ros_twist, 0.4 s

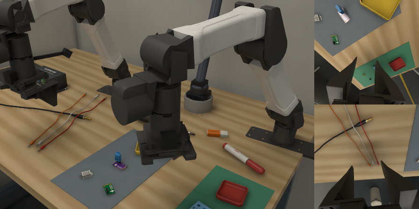R 398 -295 118, -4 -2 -100, 1 100 -2, 75. L 421 107 96, -2 1 -100, -66 75 2, 51. Camera 869 380 492, -75 -48 -46, -54 84 0

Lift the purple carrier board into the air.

right_twist: {linear: {x: 0.000, y: 0.000, z: 0.000}, angular: {x: 0.00, y: 0.00, z: 0.00}}
right_gripper: {position: 0.075}
left_twist: {linear: {x: -0.008, y: -0.252, z: -0.071}, angular: {x: 0.01, y: -0.05, z: 1.10}}
left_gripper: {position: 0.048}
